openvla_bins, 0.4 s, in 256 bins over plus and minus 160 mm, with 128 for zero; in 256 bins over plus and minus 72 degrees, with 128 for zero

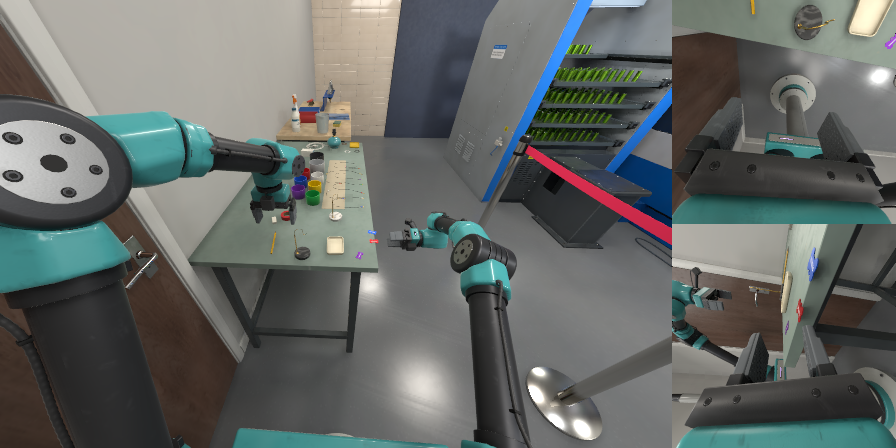R 232 66 940, -100 3 1, 3 52 86, 45. L -181 -20 676, 0 78 63, 100 4 -5, 94. Camera 663, 0 -78 -63

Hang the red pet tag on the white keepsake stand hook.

128 129 129 126 127 130 121 128 128 128 128 128 128 255
